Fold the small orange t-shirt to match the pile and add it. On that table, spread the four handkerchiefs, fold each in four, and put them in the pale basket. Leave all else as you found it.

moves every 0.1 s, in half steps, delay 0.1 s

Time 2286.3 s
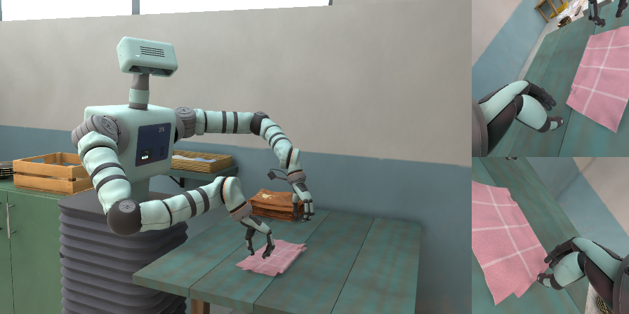C510 R519618544498600500599502483022t513522604i518557605m503557606e434583509 L557608602494599509443490581022t513478604i517444605m504443605e523537683

R499506502499494497500t500484500i500515500m500516500
R499508504499494497500t500485500i500514500m500514500
R496508505500494496500
R497508503500492496500
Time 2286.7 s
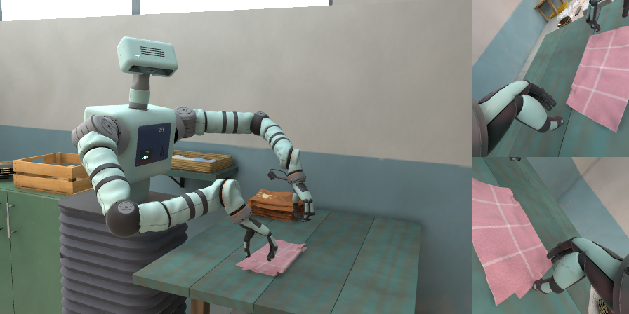C510 R520620545500600500599500487056t513505605i518574606m503574606e433584509 L557608602494599509443490581022t513478604i517444605m504443605e523537683

R497510503501492496500
R497510501500494496500i500501500
R499508502499496497500
R499506502
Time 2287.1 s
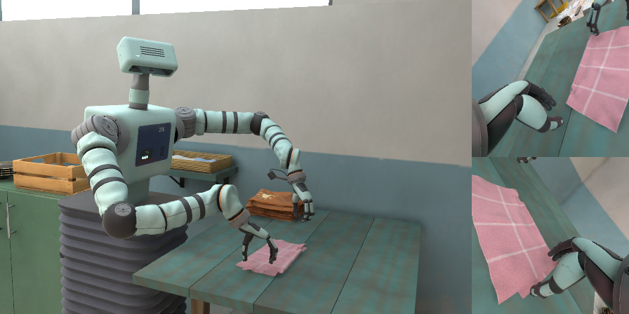C510 R519622545503600499600497492061t513502605i518576606m503576606e431585509 L557608602494599509443490581022t513478604i517444605m504443605e523537683

R497506501500498500500
R497508501
R498508499
R498506499
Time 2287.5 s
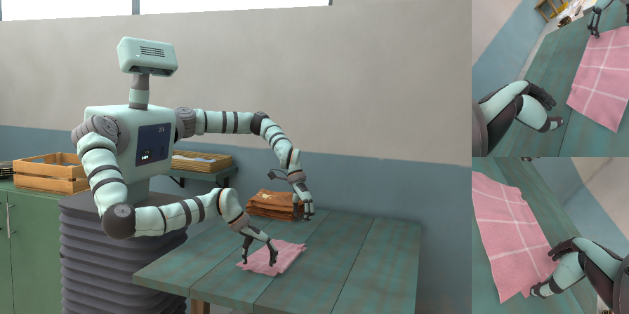C510 R520625545503600499600497493061t513502605i518576606m503576606e431585509 L557608602494599509443490581022t513478604i517444605m504443605e523537683

R497504501
R497502501
hold
hold
